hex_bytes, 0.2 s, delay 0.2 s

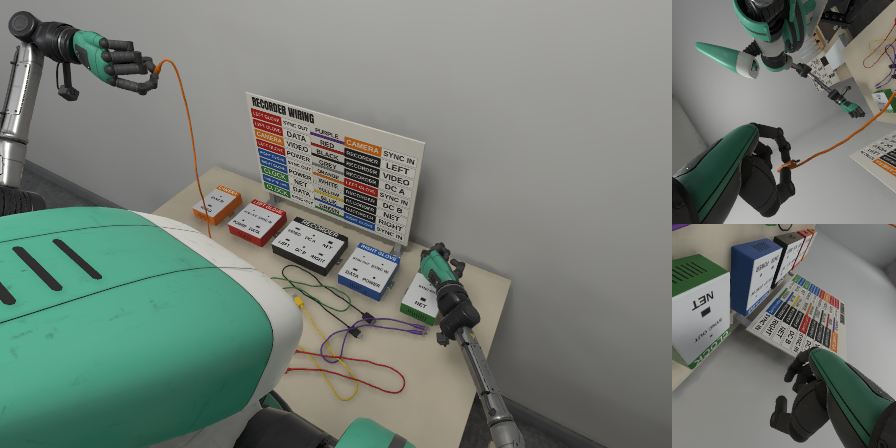R 271 730 624, 60 18 78, -79 -1 61, 11, tips 18 29 106, 18 66 108, 6 44 74, -10 40 66, -21 39 60. L -328 297 707, 91 19 36, -36 -2 93, 0, tips 18 -36 107, 25 -54 108, 7 -45 62, -10 -43 56, -22 -42 50. Base. Camera 917, -1 70 71, 100 1 0

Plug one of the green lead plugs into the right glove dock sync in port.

800800800800800800E3180080080080080080080080080080080080080080080093A807844800800800FFF81181A811800800800800800800800800800800800800800800800
